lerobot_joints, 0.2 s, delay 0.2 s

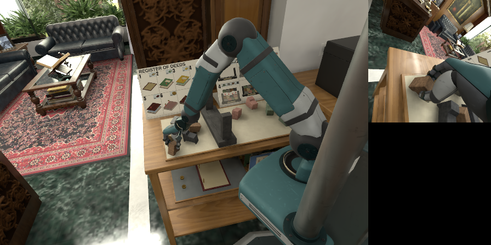R joints -21 37 118 -12 -3, 553 204 51, 2 -3 -100, 92 40 1, 32, tips 15 21 124, 24 68 126, 7 68 125. Torso joints 650. Base. Camera -159 495 733, 72 -37 -59, -52 -85 -11
{"j1.pos": -21.0, "j2.pos": 36.7, "j3.pos": 117.9, "j4.pos": -12.0, "j5.pos": -2.9, "grip.pos": 33, "thumb_x.pos": 15.5, "thumb_y.pos": 21.5, "thumb_z.pos": 124.4, "index_x.pos": 23.9, "index_y.pos": 67.9, "index_z.pos": 125.6, "middle_x.pos": 6.8, "middle_y.pos": 68.0, "middle_z.pos": 125.3, "t1.pos": 650.0, "forward.pos": 0.0, "left.pos": 0.0, "turn_left.pos": 0.0}

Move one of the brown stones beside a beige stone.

{"j1.pos": -22.5, "j2.pos": 37.0, "j3.pos": 118.6, "j4.pos": -14.7, "j5.pos": -20.9, "grip.pos": 18, "thumb_x.pos": 16.2, "thumb_y.pos": 31.2, "thumb_z.pos": 122.6, "index_x.pos": 23.6, "index_y.pos": 62.5, "index_z.pos": 124.2, "middle_x.pos": 6.5, "middle_y.pos": 62.5, "middle_z.pos": 123.4, "t1.pos": 649.9, "forward.pos": 0.1, "left.pos": 0.0, "turn_left.pos": 0.0}
